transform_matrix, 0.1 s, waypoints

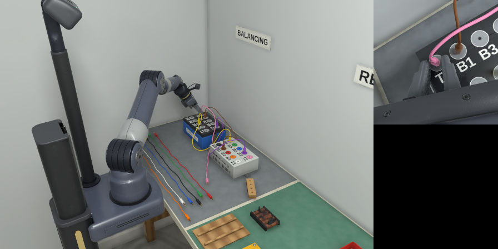R 635 421 118, 55 -18 -81, -29 -96 1, 20. Base. Camera -210 -995 966, 41 77 -49, 87 -49 -4
matrix: 0.782 -0.290 0.551 0.635 -0.228 -0.957 -0.180 0.421 0.580 0.015 -0.815 0.118; gripper: 0.020
base: 0.000 0.000 0.000

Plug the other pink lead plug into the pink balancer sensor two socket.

matrix: 0.781 -0.290 0.553 0.625 -0.229 -0.957 -0.178 0.422 0.581 0.012 -0.814 0.162
